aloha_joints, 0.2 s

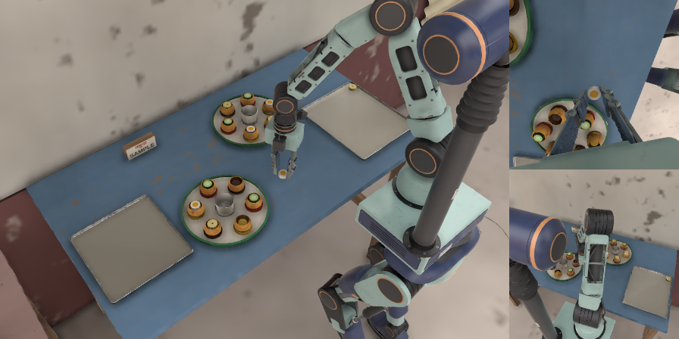R joints -6 26 26 124 -20 35 109, 375 180 95, 0 -1 -100, -89 -45 1, 29. Torso joints 380. Base. Camera -358 866 1217, 52 -41 -75, -63 -78 -1
[-0.096, 0.445, 0.450, 2.167, -0.351, 0.604, 1.903, 0.21, 0.380, 0.000, 0.000, 0.000]

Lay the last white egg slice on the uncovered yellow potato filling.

[-0.224, 0.478, 0.453, 2.109, -0.352, 0.630, 2.022, 0.21, 0.379, 0.000, 0.000, 0.000]
